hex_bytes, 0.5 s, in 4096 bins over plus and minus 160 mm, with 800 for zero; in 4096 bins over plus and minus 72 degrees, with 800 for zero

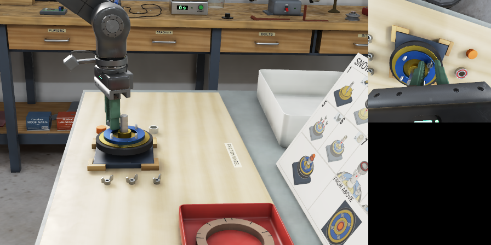R -147 415 1033, 0 100 1, -43 -1 90, 20. Base. Camera 500, 1 37 93, 100 -4 0

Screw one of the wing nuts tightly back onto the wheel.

7F98047397F9808368D13800800800
